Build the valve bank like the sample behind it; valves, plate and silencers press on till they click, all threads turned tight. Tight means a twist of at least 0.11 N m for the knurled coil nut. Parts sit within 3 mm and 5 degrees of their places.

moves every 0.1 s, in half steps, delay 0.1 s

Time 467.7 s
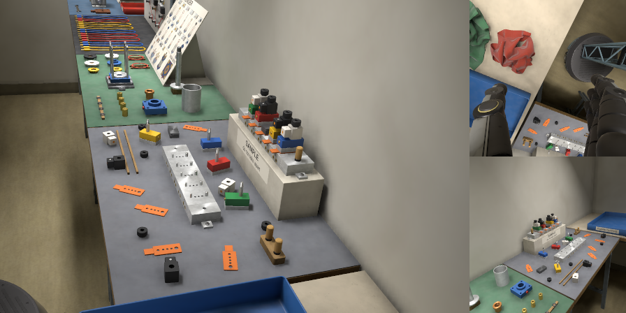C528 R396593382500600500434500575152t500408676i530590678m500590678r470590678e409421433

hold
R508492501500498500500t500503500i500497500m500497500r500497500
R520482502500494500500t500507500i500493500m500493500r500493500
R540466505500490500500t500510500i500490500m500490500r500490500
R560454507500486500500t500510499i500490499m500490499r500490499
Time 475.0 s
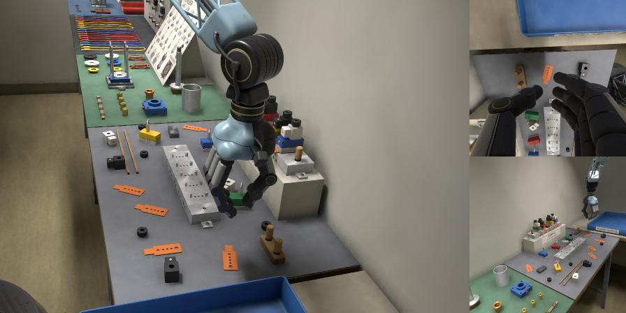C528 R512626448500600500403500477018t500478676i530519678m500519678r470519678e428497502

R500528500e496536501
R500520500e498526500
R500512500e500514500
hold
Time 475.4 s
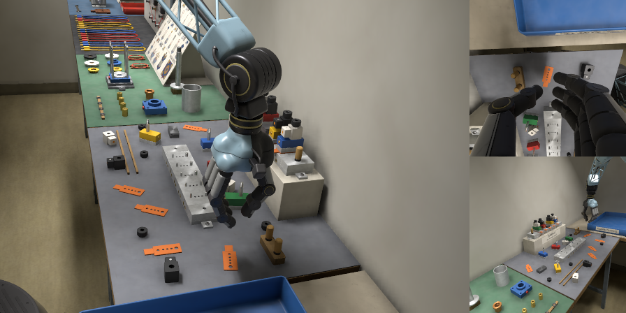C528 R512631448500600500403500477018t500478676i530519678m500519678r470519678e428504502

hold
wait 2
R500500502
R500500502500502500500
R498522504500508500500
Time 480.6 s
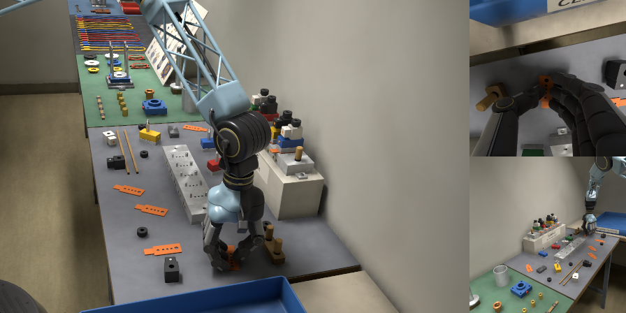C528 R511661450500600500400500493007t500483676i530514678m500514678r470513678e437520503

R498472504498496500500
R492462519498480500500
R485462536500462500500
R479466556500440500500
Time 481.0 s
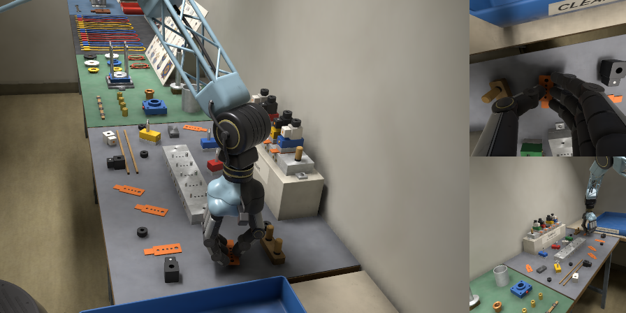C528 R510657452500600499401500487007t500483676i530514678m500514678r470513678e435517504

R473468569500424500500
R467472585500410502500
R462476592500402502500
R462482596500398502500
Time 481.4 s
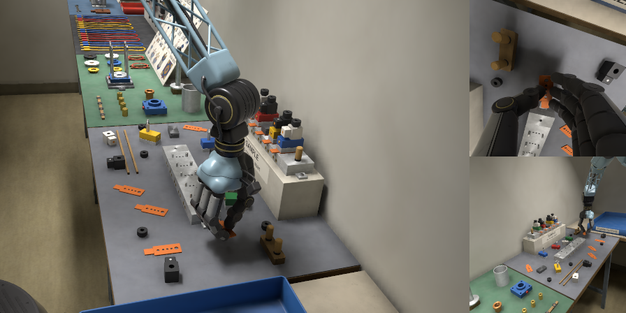C528 R505650465501600500420500440007t500483676i530514678m500514678r470513678e428505507

R462484596500398502500
R465490590500402502500
R468494583502410502500e473468493
R471500569502424502500e481476490
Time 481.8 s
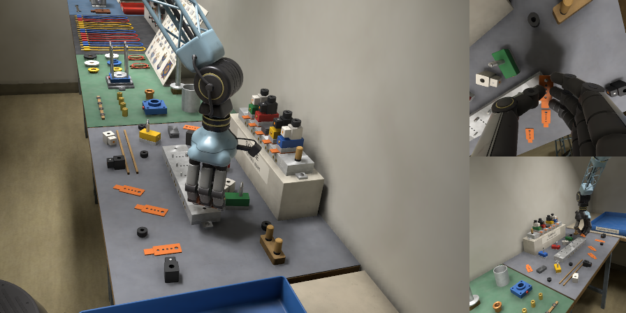C528 R497647485500600499480499402007t500483676i530514678m500514678r470513678e420495509

R477502554502440500500
R483508540500456500500
R491512527500472500500
R496508514502486502500
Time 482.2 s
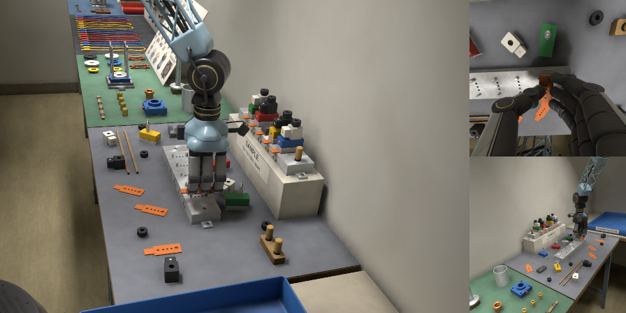C528 R492648497500600499526499403007t500483676i530514678m500514678r470513678e417491508

hold
hold
hold
hold
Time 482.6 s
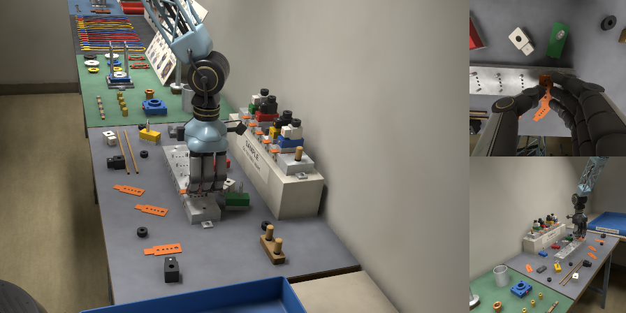C528 R492649499499600500532500405007t500483676i530514678m500514678r470513678e418492508

R498504502500502498500
R495506505
R495508505500500498500
R498510504
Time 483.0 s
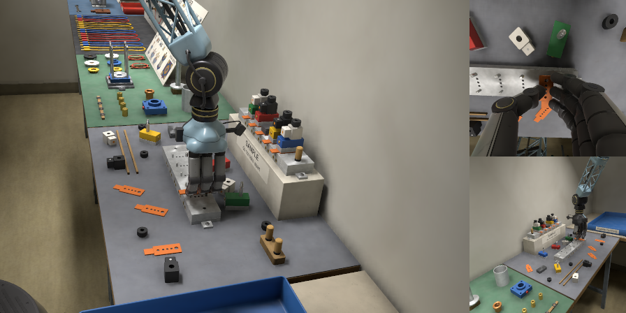C528 R491650499500600500531500405007t500483676i530514678m500514678r470513678e418492508

R498512502
R498512502
R500512500
R500514500
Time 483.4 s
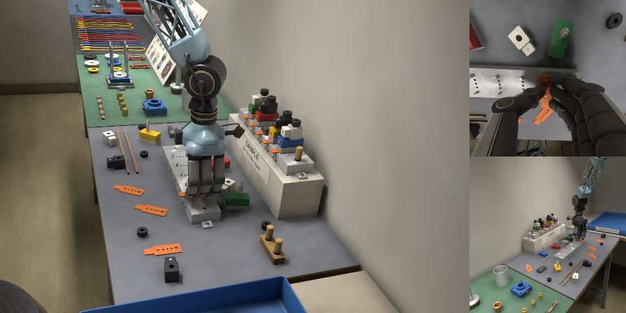C528 R491652500501600500532500405007t500484676i530514678m500514678r470514678e418493508

R500512500
R500510500
hold
hold
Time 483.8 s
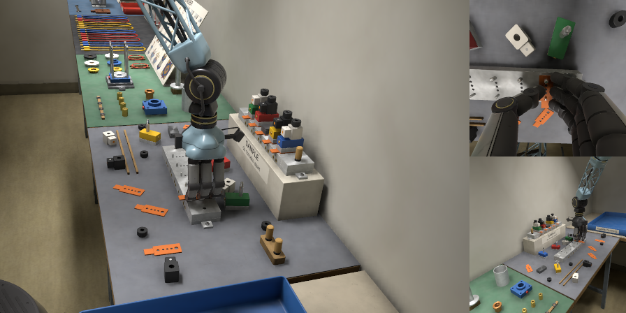C528 R491654499500600500532500405007t500483676i530514678m500514678r470513678e420494508

Rt500508497
R498502500t500505498i500498499m500498499r500498499
Rt500499499i500503499m500503499r500503499
Rt500495500i500506500m500506500r500506500
Rt500494500m500506500r500506500
R500500500t500494501
R500498500t500494501
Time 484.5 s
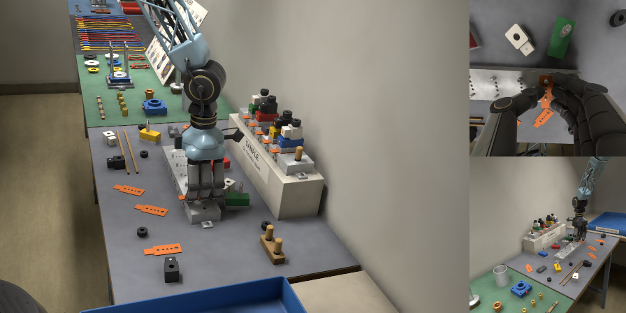C528 R491654499500600500532500405014t500481675i530518678m500518678r470518678e420494508

R498486500
R492474497500504500500t500498500
R473468491500518500500t500501500
R452472484500530500500
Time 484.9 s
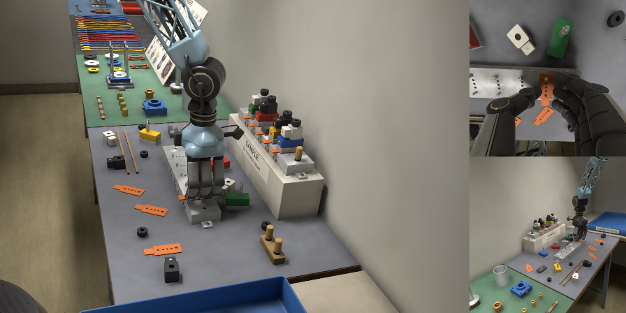C528 R490652499501600500531500405020t500476676i530519678m500520678r470520678e418492508

R432476477500544500500
R419484474500552502500
R419494472500550502500
R433502475500542502500
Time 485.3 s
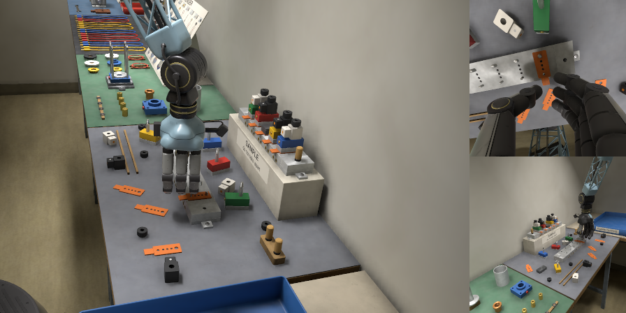C528 R477647495501600500502500400019t500478676i530519678m500520678r470520678e410485510

R450508482500532502500
R469512488500520502500
R484510496500510502500
hold
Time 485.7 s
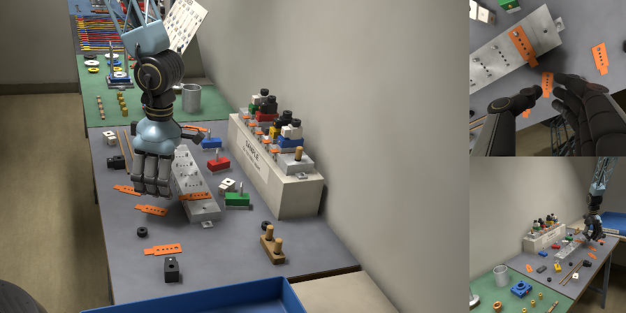C528 R466648491500600500478500402019t500478676i530519678m500520678r470520678e407482510

R500502500500500500500
hold
hold
R498516502
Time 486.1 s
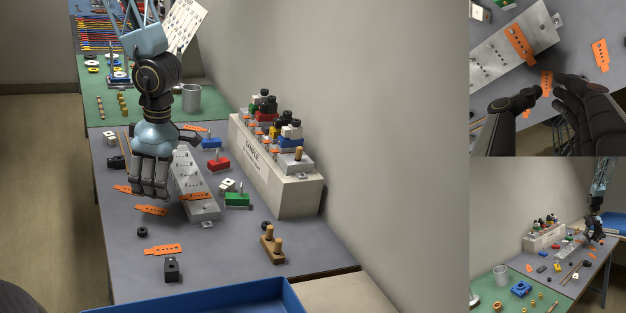C528 R466649491500600500477500403019t500478676i530519678m500520678r470520678e408482510

R498532504
R498548504
R498552502
R498544502
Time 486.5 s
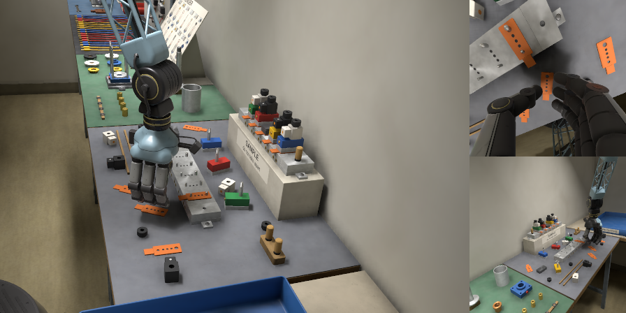C528 R465654491500600500477500403019t500478676i530519678m500520678r470520678e411485510

R500530500
R500514500
hold
hold
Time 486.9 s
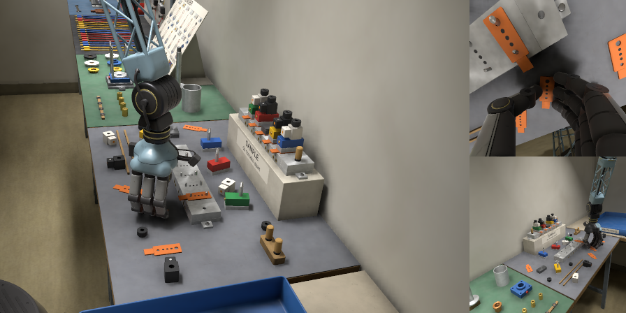C528 R465661491500600500477500403019t500478676i530519678m500520678r470520678e416490509

Rt500501500i500498500m500499500r500499500
Rt500505500i500494500m500496500r500496500
R500500500500502500500
Rt500505500i500494500m500495500r500496500
Rt500505500i500494500m500495500r500496500
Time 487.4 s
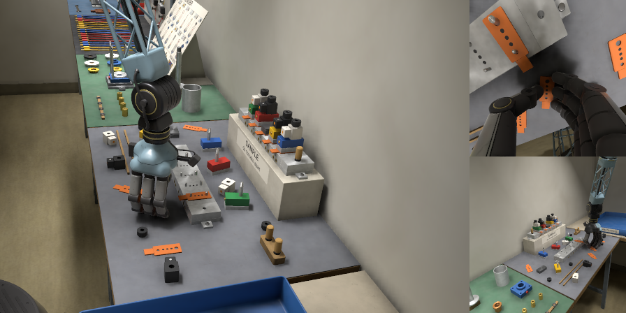C528 R465661491500600500477500403013t500481676i530515678m500517678r470517678e416490509

R500502500t500505500i500494499m500495500r500496500
Rt500500501i500498499m500495500r500500501
Rt500502499i500497499m500499500r500499500
Rt500505498i500496498m500498499r500498499
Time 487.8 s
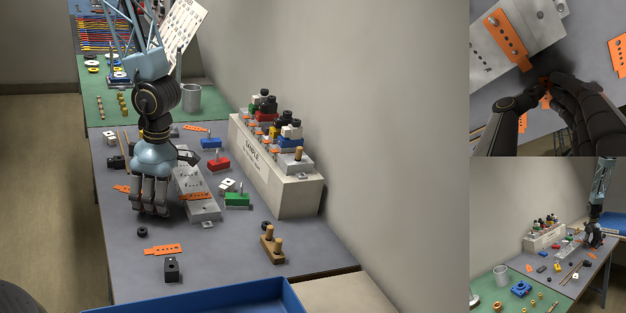C528 R465661491500600500476500403007t500483677i530512679m500513679r470515679e416490509

R500502502t500508496i500494498m500497498r500496498
hold
hold
hold
R500486500
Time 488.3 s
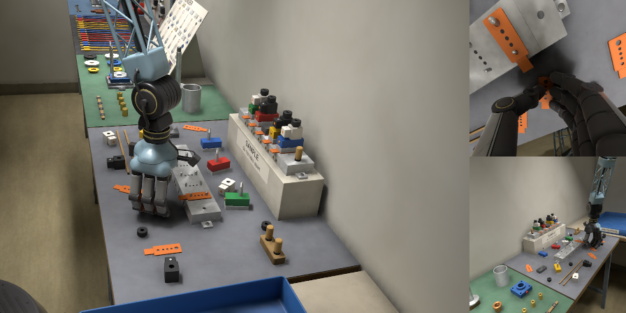C528 R465661491500600500476500403007t500483676i530512679m500513678r470514678e416490509

R500468502500498500500
R505446511500494500500
R513436528500486500500
R529438556500474500500
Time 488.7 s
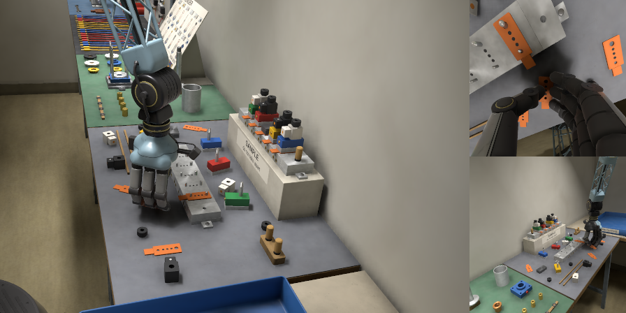C528 R465656492500600500478500402007t500483676i530512679m500513678r470514678e412486510

R544448580500460500500
R552468597500452500500
R554486601500450500500
R547504591500456500500
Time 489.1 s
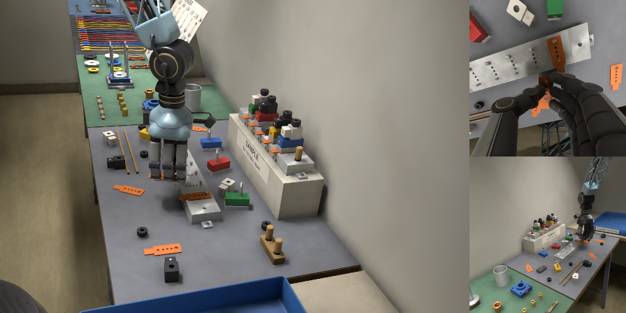C528 R473645507500600500503500400007t500483676i530512679m500513678r470514678e407482517

R541512574500464500500
R528520550500474500500
R518520530500484500500
R506514515
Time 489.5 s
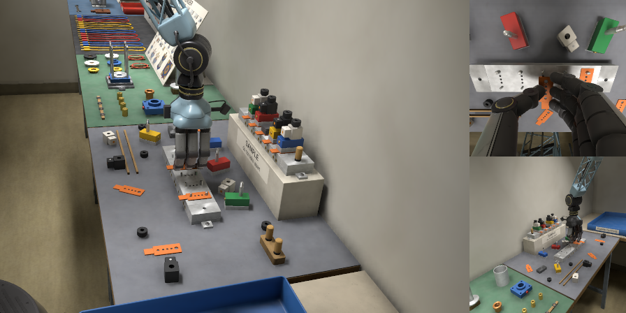C528 R482647522500600500530500405007t500483676i530512679m500513678r470514678e410487524

hold
R498500500502500498500
hold
hold
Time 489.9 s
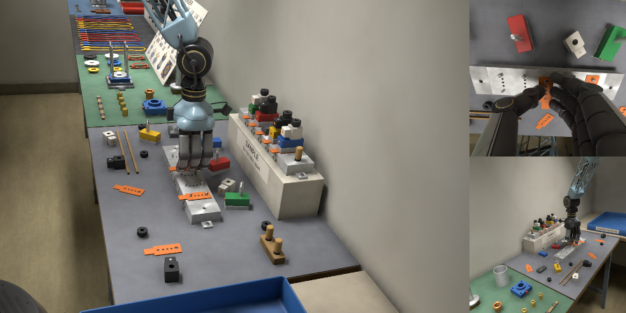C528 R483649524500600500533500406007t500483676i530512679m500513678r470514678e412489524

hold
R502502498500502500500
R504506499500504500500
R504510499
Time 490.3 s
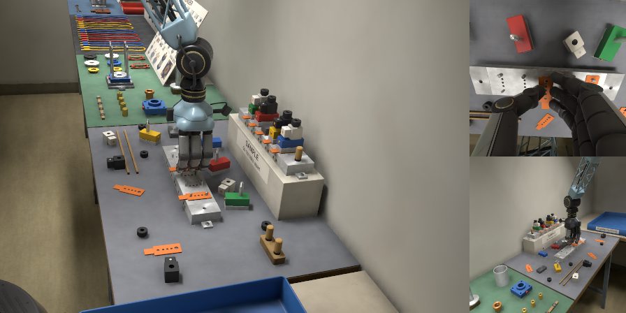C528 R483649524500600500532500405007t500483676i530512679m500513678r470514678e412489524

R502512500498502502500
R500512498
R500512500500500500500
R500510500
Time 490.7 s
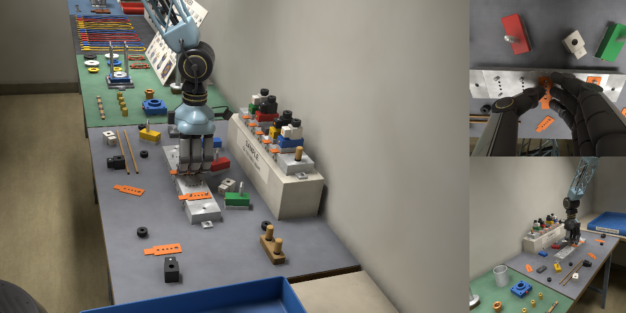C528 R483651524499600499531500405007t500483676i530512679m500513678r470514678e413491525

R500510500
R500512500
R500510500
R498506500
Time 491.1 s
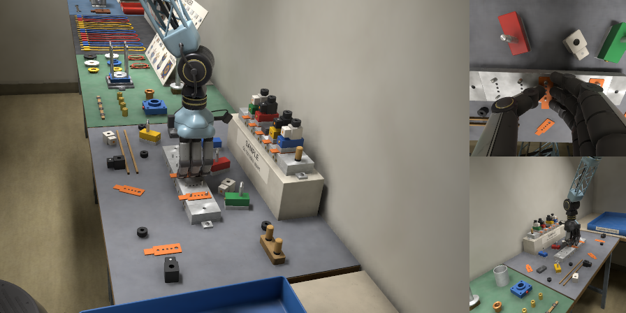C528 R483654524499600500531500405007t500483676i530513679m500513678r470514678e415492525

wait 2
R500502500t500507497i500495498r500498499
R500500500t500502498i500500498m500501499r500501499
Rt500497500i500505499m500505500r500505500
Rt500495500i500507499m500506500r500506500
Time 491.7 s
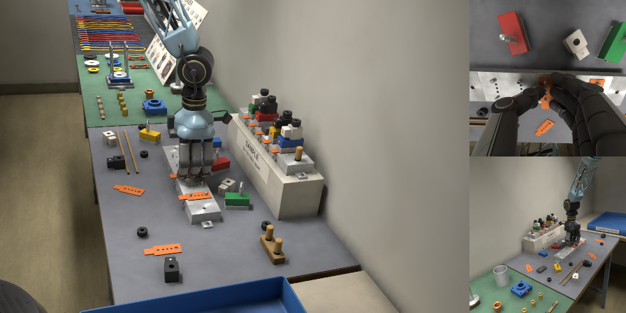C528 R483654524500600500531500405008t500483675i530513678m500514677r470514677e415492525

Rt500495501r500505501
hold
hold
Rt500499500
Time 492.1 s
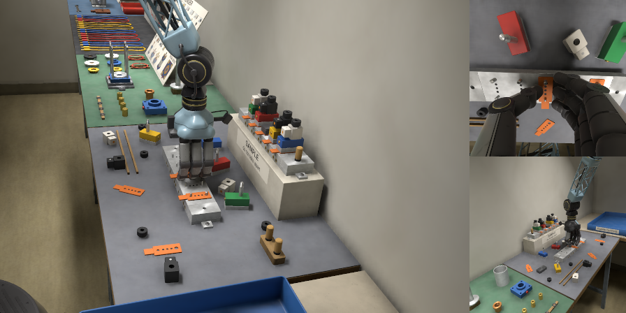C528 R483654524500600500531500405017t500479676i530519678m500519678r470520678e415492525

R498498500
R496488500500502500500
R492476497500504500500
R475470491500512500500
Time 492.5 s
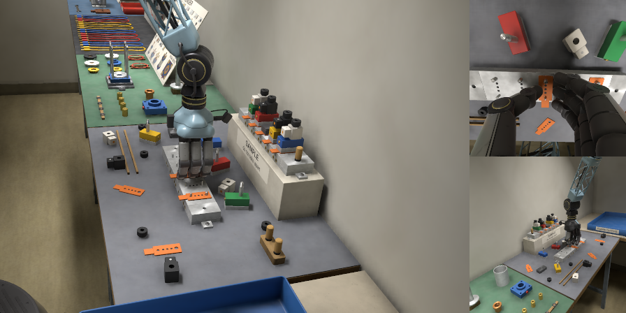C528 R483652524500600500530500405018t500478676i530520678m500519678r470520678e414492525

R454472482500522500500e465464492
R431476475500532500500e457458493
R415480467500540500500e452456494
R406488464500544500500e454458496
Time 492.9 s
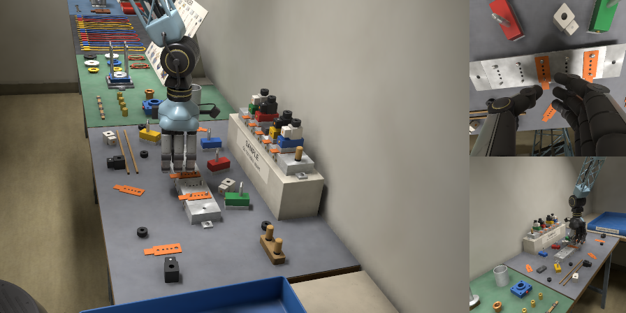C528 R472647520500600500513500401018t500478676i530520678m500519678r470520678e407485523

R406496464500544500500e458464495
R415502467500540500500e468474496
R431506473500534502500e478484497
R452512482500522502500e492494499
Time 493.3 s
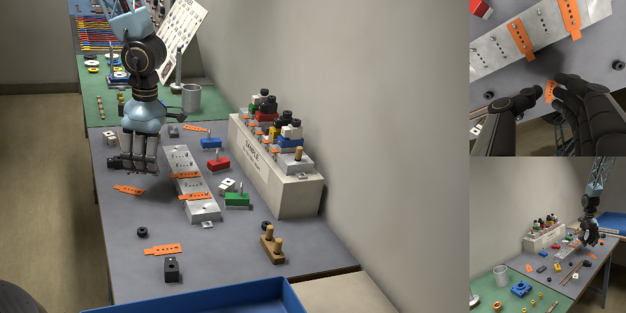C528 R454646513501600500483501402018t500478676i530520678m500520678r470520678e399477522

R469516488498514502500e502502498
R487510494e504502500
Re502502502
R500500500
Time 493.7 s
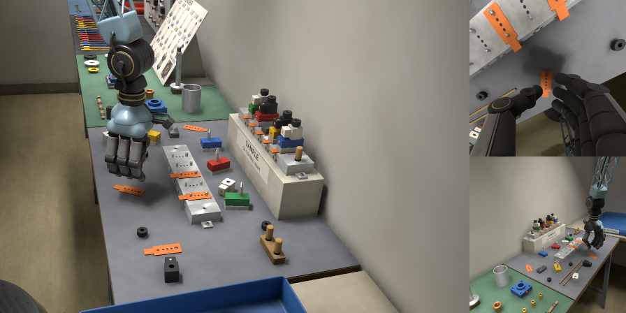C528 R448649511500600500474500403018t500478676i530520678m500520678r470520678e398476521

hold
R500504500
R498516504
R495534505502502500500
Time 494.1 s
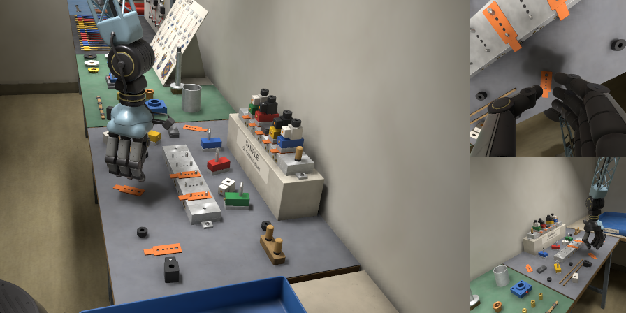C528 R448649511500600499474500403018t500478676i530520678m500520678r470520678e398476521

R493548505
R496554501
R496544501
R500530500
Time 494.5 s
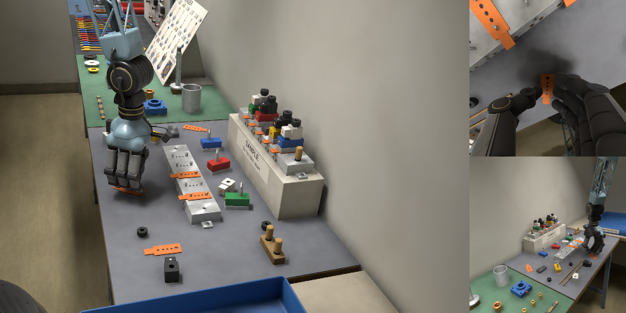C528 R447659512500600500473500404018t500478676i530520678m500520678r470520678e405482521

R500514500
hold
hold
Rt500501500i500499500m500499500r500498500
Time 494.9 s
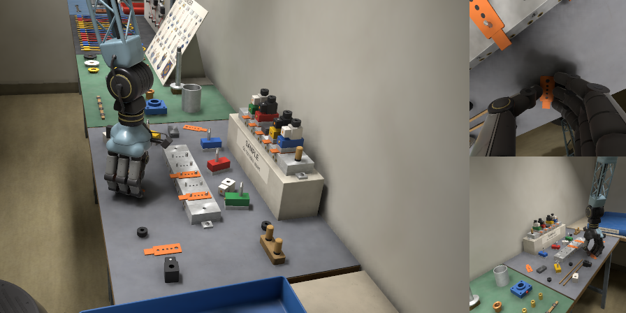C528 R447662512500600500473500404018t500478676i530520678m500520678r470520678e408484520

R500502500t500505500i500496500m500496500r500495500
hold
Rt500505500i500496500m500496500r500495500
Rt500505500i500496500m500496500r500495500
R500500500t500505500i500495500m500496500r500495500
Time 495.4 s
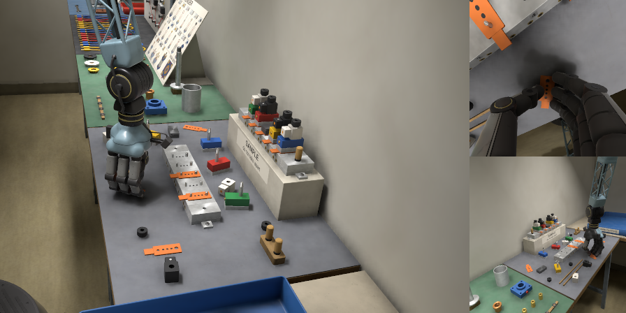C528 R447661512500600500473500404011t500482676i530516678m500516678r470515678e408484519

Rt500499500i500499500m500496500r500495500
R500502500m500501500r500498500
Rt500504498i500498499m500499499r500498499
Rt500508498i500497499m500498499r500497499
Rt500510497i500496499m500496499r500496498
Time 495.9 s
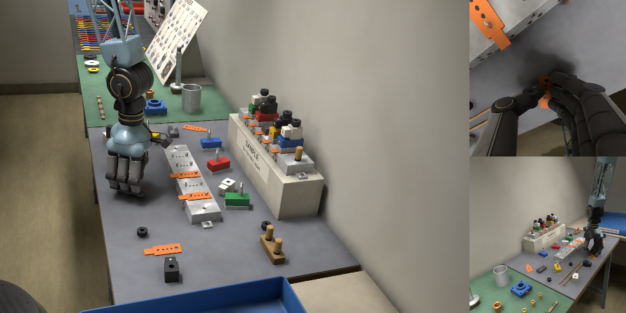C528 R447661512500600500473500404007t500483676i530514678m500513678r470512678e408484520

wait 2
R500486500
R504472502500498500500
R518458514500490500500
R536454531500480500500
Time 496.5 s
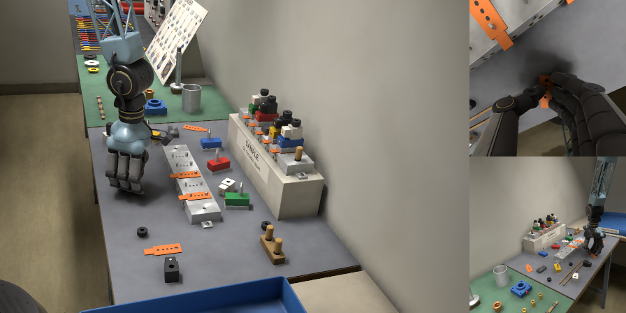C528 R448659512500600500474500404007t500483676i530514679m500514678r470513678e406482520

R559456548498468500500
R575460560498458500500
R586468567500452500500
R590478568500452500500
